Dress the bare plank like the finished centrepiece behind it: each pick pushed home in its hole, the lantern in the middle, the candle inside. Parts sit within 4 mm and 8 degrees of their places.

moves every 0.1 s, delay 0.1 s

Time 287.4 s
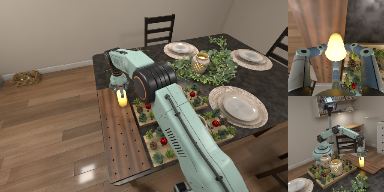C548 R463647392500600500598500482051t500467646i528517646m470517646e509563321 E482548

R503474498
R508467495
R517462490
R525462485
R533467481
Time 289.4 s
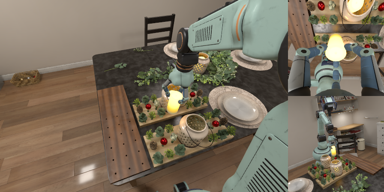C548 R541607348499600501598501482051t500467646i528516646m470517646e547509268 E482548

R544494474
R544497475
R538504478
R530510483
R517506491m508494497
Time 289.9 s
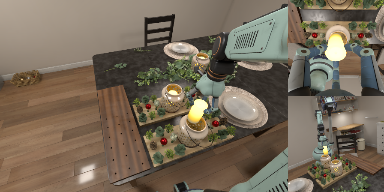C548 R563608335499600501598501482051t500467646i528516646m470517646e547508258 E482548

R506499497
R501495500499499500500
R500494500
hold
hold
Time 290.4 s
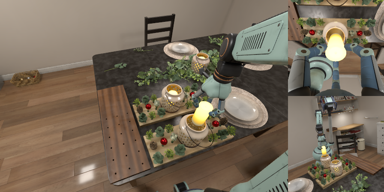C548 R564607334500600500599500483051t500466646i528516646m470517646e547508258 E482548

hold
R500512501
R500526501
R500536501
R500540500
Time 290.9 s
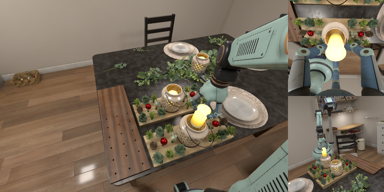C548 R564617335500600500599500483051t500466646i528516646m470517646e548508263 E482548

R500538499
R500535499
R500527500
R500519500
R500511500
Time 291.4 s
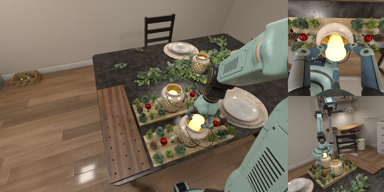C548 R564634335500600500598500483051t500466646i528516646m470517646e550511274 E482548

R500506500
hold
Rt500506499i494496498m506496499
Rt500502500i498499500m502499500
Rt500499500i501501500m499501500
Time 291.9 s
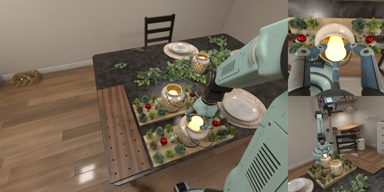C548 R564635335500600500598500483052t500466647i529516646m470517646e550511275 E482548

Rt500497500i503502500m498501500
R500500500m498501500
Rt500498500
Ri502501500
Ri503501500
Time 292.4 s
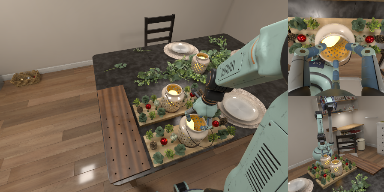C548 R564635335500600500598500483057t500463647i531518646m468518646e550511275 E482548

R500499500
R500496500i503502500
R500491500t500495500i506504500m495503500
R500484500t500482500i515509500m485509500
R500479500t500478500i518510500m481511500
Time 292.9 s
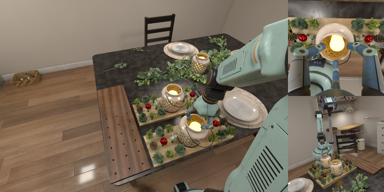C548 R564631335500600500598500483070t500457647i538522646m463521647e550510272 E482548

R500476500i514508500m485509500
R500475500
R500477500
R500482500
R500488500
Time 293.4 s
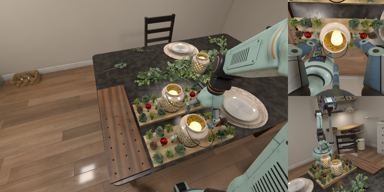C548 R564619335500600500599500483103t500440647i551530646m449529647e548509264 E482548

R500493500
R500496501
hold
hold
hold
R511508497t500493500i506504500m494504500
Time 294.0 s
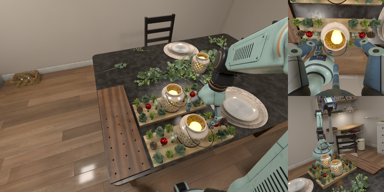C548 R564617335500600500599500483103t500440647i552530646m448529647e548508263 E482548

R522515495
R526517495
R526517494
R525517494
R525517495i501500500
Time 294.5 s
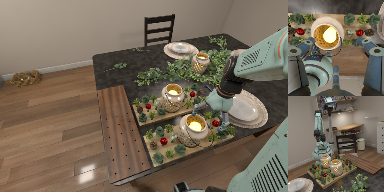C548 R576625332499600500599501483117t500433647i557533647m443533647e551510269 E482548

R525517494
R524518494
R515522497
R505526499
R500525500
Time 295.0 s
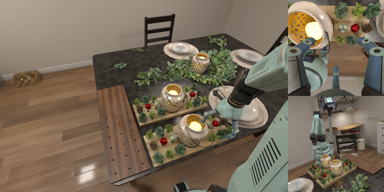C548 R587636330500600500598500483117t500433647i558533647m443533647e556512279 E482548

R499521500
R499517500
R500513500
R500508500
hold
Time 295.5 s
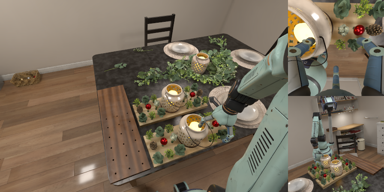C548 R587645331499600500599501483118t500432646i558533647m443533647e559515284 E482548

R498505500
R497505500
R497504500
R497505500
R496505500t500499501
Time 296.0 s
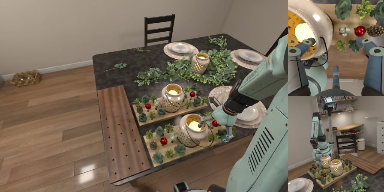C548 R586645331497600501598503483116t500434646i558533647m443533647e559515284 E482548

R496505500t500498501
R496505500t500497501
R496505500t500495501
R496505500t500495500
R496505500
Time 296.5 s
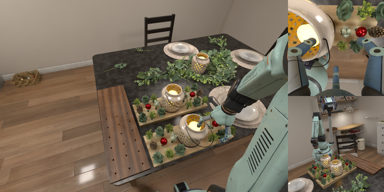C548 R585645331497600501598503483116t500434647i558533647m443533647e558515284 E482548

R496505500t500497500
R497505500
hold
R499504499
R499498499t500501500
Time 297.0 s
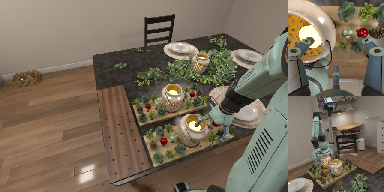C548 R583645331497600501598503483119t500430647i558533647m443533647e558515284 E482548

R499493499t500502500
Rt500502500
R500497500
Rt500501500
hold
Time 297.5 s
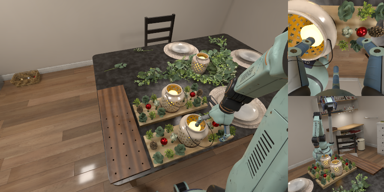C548 R583643331500600500598500483118t500432647i558533647m443533647e557514282 E482548

R501500499
R506500498
R511501497
R508506498
R503510499
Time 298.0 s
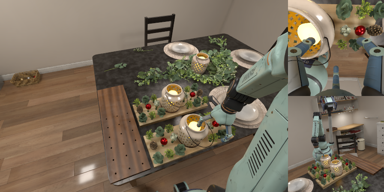C548 R586643330500600500598500483117t500433647i558533647m443533647e558514283 E482548

R500508500
hold
R499505500
R497505501
hold
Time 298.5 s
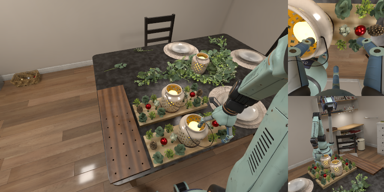C548 R586645330498600501598502483117t500433646i558533647m443533647e559515284 E482548

R497505501
R496505501
R496505500
R497505500
R497505500
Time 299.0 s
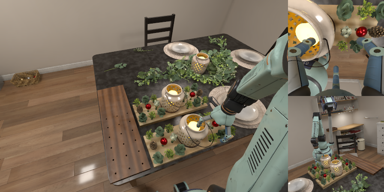C548 R585645331498600501598503483117t500434646i558533647m443533647e558515284 E482548

Rt500498501
R498504500
R499499499
R499494499
R500494500
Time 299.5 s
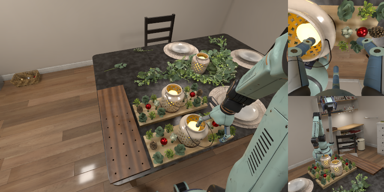C548 R584644330499600500598501483118t500432647i558533647m443533647e557514282 E482548

R500497500t500501499
hold
R500500500
R500499500
R500491500
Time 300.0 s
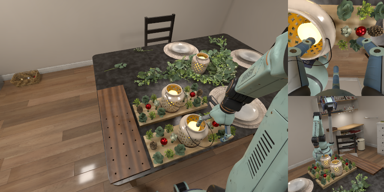C548 R584643331500600500598500483117t500433646i558533647m443533647e557514282 E482548

R500483500
R501476500
R499471501
R487473503
R475477505
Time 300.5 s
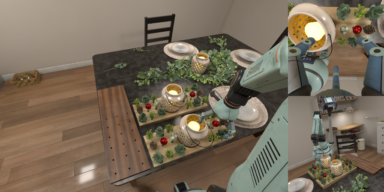C548 R583631331500600500598500483117t500433646i558533647m443533647e552510272 E482548

R471478506
R471478506
R470479507
R472481506
R483488504
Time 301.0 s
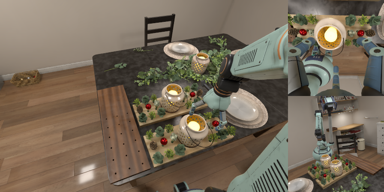C548 R567619334500600500599500483117t500433646i558533647m443533647e548508263 E482548

R494496501
hold
hold
R502494497
R503486493
